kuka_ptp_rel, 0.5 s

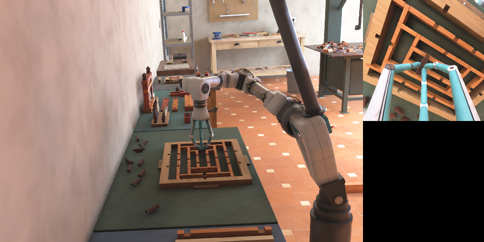R joints 144 65 -112 112 -76 95 134, 514 -280 62, 1 -4 -100, -1 100 -4, 5, tips 0 -15 199, 5 4 197, -4 4 197. Torso joints 125. Base. Camera 549 1380 710, 3 -96 -29, -100 -1 -6

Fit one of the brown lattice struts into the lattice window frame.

PTP_REL {A1 -0.08, A2 0.10, A3 0.06, A4 0.06, A5 -0.08, A6 0.01, A7 -0.01}
GRIP(15.9)
SET_index({index_x 1.0, index_y -0.2, index_z 1.0})
SET_middle({middle_x -1.2, middle_y -1.2, middle_z 0.1})
